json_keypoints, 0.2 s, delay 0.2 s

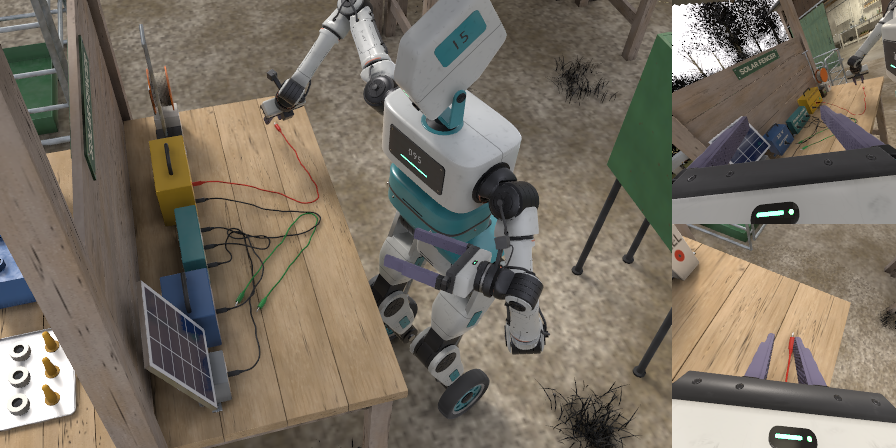R 171 -642 72, -6 -58 -81, -99 11 0, 34. L 377 235 424, 38 -92 -11, -89 -33 -32, 128. Base. Camera 1057 928 1592, -39 -54 -75, -81 59 0
{"right": {"points": [178.3, -572.3, 169.4, 197.6, -645.3, 72.3, 143.7, -639.6, 72.4]}, "left": {"points": [330.8, 345.6, 436.5, 310.8, 210.9, 400.2, 442.3, 260.0, 447.2]}, "base": [0.0, 0.0, 0.000]}

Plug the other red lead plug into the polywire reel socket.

{"right": {"points": [157.1, -580.8, 154.0, 173.7, -654.4, 56.8, 120.1, -646.9, 57.0]}, "left": {"points": [330.9, 345.7, 436.4, 310.9, 211.0, 400.1, 442.4, 260.1, 447.1]}, "base": [0.1, 0.0, 0.000]}
